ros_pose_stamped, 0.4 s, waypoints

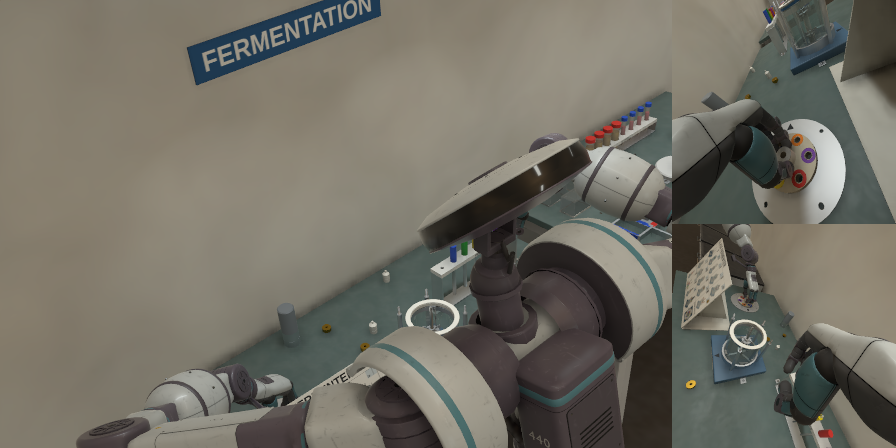R 477 -489 329, 0 0 -100, 67 74 0, 6, tips 24 39 133, 26 77 135, 8 54 93. L 621 140 36, 0 0 -100, -34 94 0, 20, tips 22 -39 152, 34 -80 154, 9 -79 153. Base. Camera -489 624 1378, 70 -46 -55, -61 -79 -12
right_pose: {position: {x: 0.4770, y: -0.4888, z: 0.3288}, orientation: {x: 0.358, y: 0.934, z: 0.000, w: 0.001}}
right_gripper: {position: 0.0058}
right_thumb: {thumb_x: 0.0237, thumb_y: 0.0393, thumb_z: 0.1332}
right_index: {index_x: 0.0264, index_y: 0.0768, index_z: 0.1351}
right_middle: {middle_x: 0.0085, middle_y: 0.0541, middle_z: 0.0928}
left_pose: {position: {x: 0.6210, y: 0.1405, z: 0.0361}, orientation: {x: -0.175, y: 0.985, z: 0.002, w: 0.000}}
left_gripper: {position: 0.0196}
left_thumb: {thumb_x: 0.0219, thumb_y: -0.0392, thumb_z: 0.1520}
left_index: {index_x: 0.0341, index_y: -0.0797, index_z: 0.1538}
left_middle: {middle_x: 0.0086, middle_y: -0.0787, middle_z: 0.1531}
base: {forward: 0.0000, left: 0.0000, turn_left: 0.000}

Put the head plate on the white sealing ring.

right_pose: {position: {x: 0.4768, y: -0.4889, z: 0.3287}, orientation: {x: 0.358, y: 0.934, z: 0.000, w: 0.001}}
right_gripper: {position: 0.0059}
right_thumb: {thumb_x: 0.0238, thumb_y: 0.0393, thumb_z: 0.1332}
right_index: {index_x: 0.0258, index_y: 0.0770, index_z: 0.1356}
right_middle: {middle_x: 0.0084, middle_y: 0.0547, middle_z: 0.0924}
left_pose: {position: {x: 0.6211, y: 0.1376, z: 0.0591}, orientation: {x: -0.179, y: 0.984, z: 0.003, w: 0.000}}
left_gripper: {position: 0.0046}
left_thumb: {thumb_x: 0.0243, thumb_y: -0.0671, thumb_z: 0.1422}
left_index: {index_x: 0.0314, index_y: -0.0651, index_z: 0.1495}
left_middle: {middle_x: 0.0081, middle_y: -0.0651, middle_z: 0.1479}
base: {forward: 0.0000, left: -0.0001, turn_left: 0.000}
